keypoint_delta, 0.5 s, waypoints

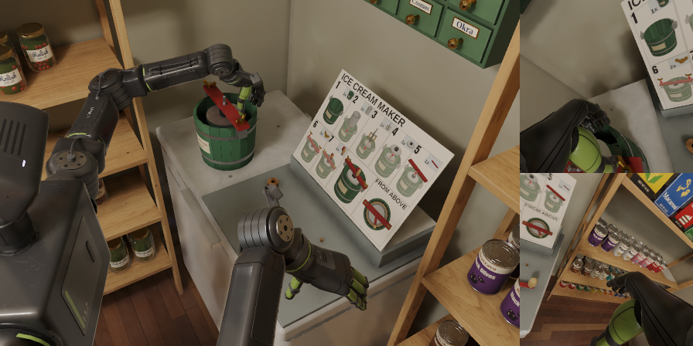R 110 705 438, 0 100 0, 100 0 7, 96, tips 15 -12 123, 21 106 124, 4 106 125, -13 107 122, -28 104 102. L -29 779 1104, -1 100 0, -61 -1 -79, 51, tips 10 -12 124, 21 -78 125, 4 -78 125, -13 -78 122, -27 -80 109. Base. Camera 1852, 0 69 73, 100 0 0

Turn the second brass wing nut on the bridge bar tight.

R500500499501500500501500500 L503500458503501511501499493t506493500i500500500m500500500r500500500l500500500 B500500500
